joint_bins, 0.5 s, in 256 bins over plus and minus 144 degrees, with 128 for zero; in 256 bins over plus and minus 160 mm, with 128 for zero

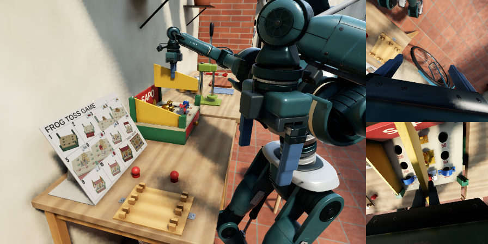R joints 100 99 -75 95 -89 114 26, 289 -577 299, 0 0 -100, -50 -87 -1, 9. L joints 142 73 -111 122 -62 107 -130, 319 314 354, 0 0 -100, 0 100 0, 110. Torso joints 408. Base. Camera 532 605 563, -22 -89 -40, -97 24 1

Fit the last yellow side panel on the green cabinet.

125 125 134 104 117 129 104 0 128 128 128 128 128 128 128 255 128 128 128 128
